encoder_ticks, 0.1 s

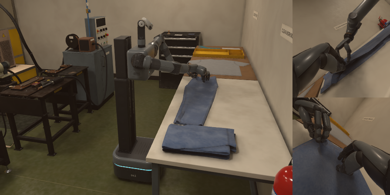R joints 81 -9 -80 46 94 -19 -15, 556 369 846, 10 37 -92, 23 89 38, 16, tips 17 31 123, 25 63 125, 6 63 124, -14 63 121. L joints 8 106 -68 109 62 60 12, 455 422 855, 63 -42 -65, -54 37 -76, 0, tips 17 -39 125, 24 -53 126, 6 -52 127, -13 -48 121. Torso joints 592. Base. Camera 600 -1950 1590, -24 90 -37, 97 25 -2
2975,1944,1133,2567,3121,1832,1874,16,17,31,123,25,63,125,6,63,124,-14,63,121,2140,3256,1270,3292,2750,2733,2187,0,17,-39,125,24,-53,126,6,-52,127,-13,-48,121,592,0,0,2048

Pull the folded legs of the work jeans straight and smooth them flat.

2971,1938,1138,2556,3126,1829,1860,21,16,26,125,25,63,125,6,63,124,-14,63,121,2135,3254,1266,3287,2754,2745,2187,0,18,-55,119,23,-44,122,6,-44,123,-12,-48,120,591,0,0,2048
